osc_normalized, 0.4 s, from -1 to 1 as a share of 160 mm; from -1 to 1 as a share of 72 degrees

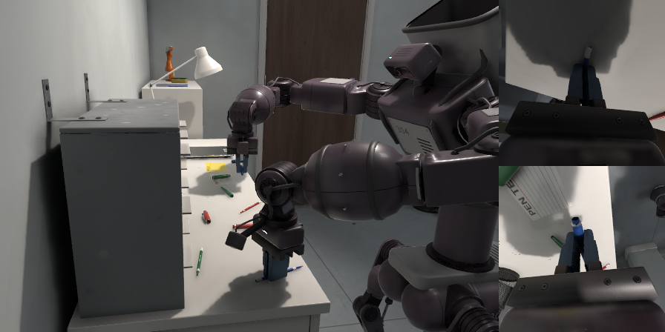R 715 -187 65, 1 0 -100, -99 12 -1, 10. L 737 337 12, 0 0 -100, 35 -94 0, 5. Camera 911 946 392, -18 -95 -27, -98 18 2

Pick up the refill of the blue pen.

[0.029, 0.275, -0.257, -0.001, 0.000, -0.036, 1.00, 0.000, 0.000, 0.000, 0.000, 0.000, 0.000, 1.00]
